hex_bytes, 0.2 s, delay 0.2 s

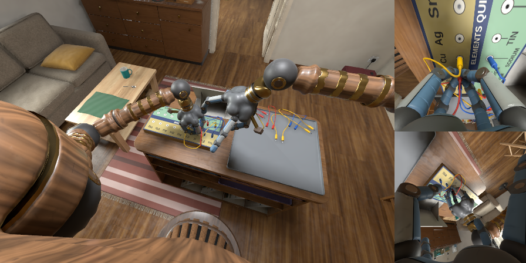R 89 532 412, -47 87 15, -84 -49 24, 119, tips 0 -70 179, 146 0 158, 0 69 179, -146 0 158. L -5 749 502, 23 97 -7, -44 17 88, 5, tips 0 11 178, 13 -1 178, 0 -13 178, -12 1 178. Base. Camera 810, 0 83 55, 100 0 0

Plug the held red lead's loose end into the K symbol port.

70460276F8CB8666C4638800800800800800800800800800800800800800800800800800800FFF800800800800800800800800800800800800800800800
